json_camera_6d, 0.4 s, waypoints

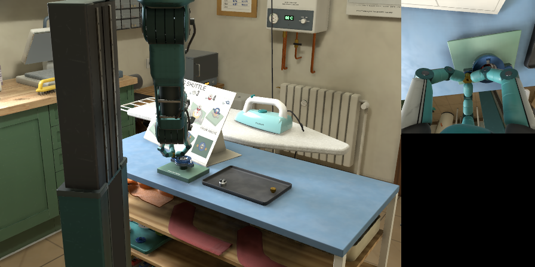R -98 83 1703, 0 95 33, 24 32 -92, 14, tips 0 -16 135, 12 7 135, -13 7 135. Base. Camera 691, 1 -95 -32
{"arm": {"position": [-0.098, 0.083, 1.703], "rotation": [0.972, -0.074, 0.224, 0.236, 0.317, -0.919], "gripper": 0.014, "thumb": [0.000, -0.016, 0.135], "index": [0.012, 0.007, 0.135], "middle": [-0.013, 0.007, 0.135]}, "base": [0.000, 0.000, 0.000]}

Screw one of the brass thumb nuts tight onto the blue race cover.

{"arm": {"position": [-0.098, 0.082, 1.704], "rotation": [0.680, -0.237, 0.694, 0.733, 0.221, -0.643], "gripper": 0.017, "thumb": [0.000, -0.018, 0.135], "index": [0.013, 0.008, 0.135], "middle": [-0.014, 0.008, 0.135]}, "base": [0.000, 0.000, 0.000]}
